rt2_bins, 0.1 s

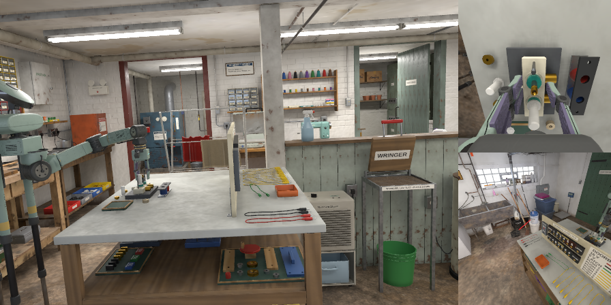R 759 49 956, 0 0 -100, 100 -9 0, 45. Base. Camera 1144 -1888 1316, 5 99 -13, 100 -6 -6

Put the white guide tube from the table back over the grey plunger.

0 127 127 139 128 128 128 160 128 128 128
